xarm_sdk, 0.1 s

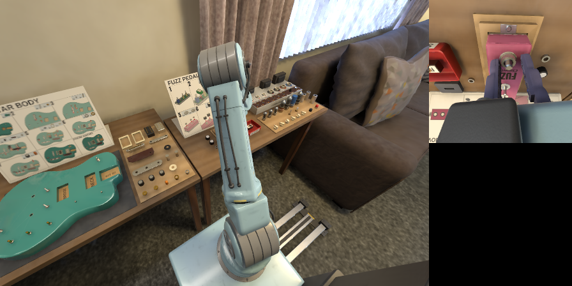R 452 -266 867, -1 1 -100, -25 97 1, 26. Camera 7 142 1446, 58 -37 -73, -54 -84 0
arm.set_servo_cartesian([452.1, -266.1, 867.2, 179.5, -0.2, -165.5])
arm.set_gripper_position(312)

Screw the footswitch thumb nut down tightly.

arm.set_servo_cartesian([456.5, -265.7, 867.2, 179.4, 0.0, -143.0])
